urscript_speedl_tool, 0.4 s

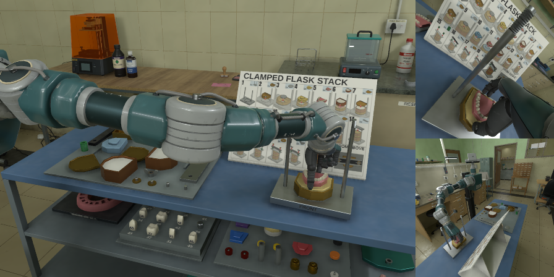R 268 475 795, 1 100 2, 41 -2 91, 66, tips 15 6 124, 24 87 125, 6 87 125, -10 41 62, -22 40 57. Base. Camera 1397, -1 41 91, 100 2 0

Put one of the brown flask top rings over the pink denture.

speedl(in_tool([0.002, 0.000, -0.073, 0.05, 0.01, 0.00]), a=5)
rq_move(80)
set_thumb([0.000, 0.000, 0.000])
set_index([0.000, 0.000, 0.000])
set_middle([0.000, 0.000, 0.000])
set_ring([0.000, 0.000, 0.006])
set_little([0.000, 0.000, 0.000])
set_base([0.000, 0.000, 0.000])
